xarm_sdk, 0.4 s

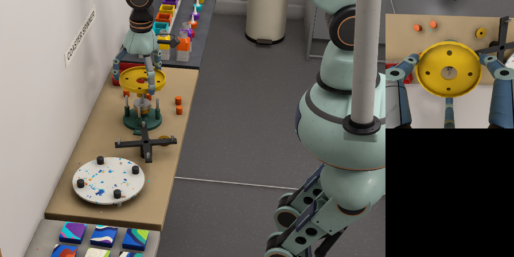R 502 118 941, 1 0 -100, 33 94 1, 121, tips 0 -71 148, 59 32 147, -59 32 147. Base. Camera -41 1542 1840, 22 -79 -57, -96 -28 2
arm.set_servo_cartesian([502.1, 118.0, 941.0, 179.6, 0.6, 160.6])
arm.set_gripper_position(725)
arm.move_thumb(0.0, -71.0, 147.8)
arm.move_index(59.3, 32.5, 147.1)
arm.move_middle(-58.7, 32.5, 147.0)
base.move(0.0, 0.0, 0.0)

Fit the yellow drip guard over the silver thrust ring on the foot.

arm.set_servo_cartesian([503.5, 118.8, 937.0, 179.4, 0.1, 160.7])
arm.set_gripper_position(636)
arm.move_thumb(0.0, -58.3, 149.6)
arm.move_index(40.2, 21.9, 148.1)
arm.move_middle(-38.6, 22.1, 148.2)
base.move(0.1, 0.0, 0.0)
